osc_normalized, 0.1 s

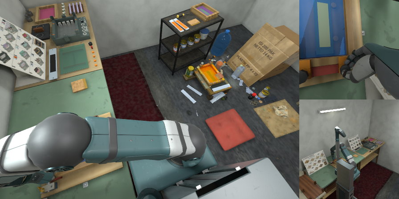R 205 571 74, 43 42 -80, -58 -55 -60, 16, tips 15 35 122, 23 65 125, 6 66 124. Base. Camera 2 149 766, 47 -18 -87, -35 -94 0

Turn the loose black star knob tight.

[-0.003, 0.009, 0.001, -0.001, 0.000, -0.317, 0.99, -0.007, -0.019, 0.007, 0.000, 0.000, 0.000, -0.001, 0.009, 0.005, 0.000, 0.000, 0.000]
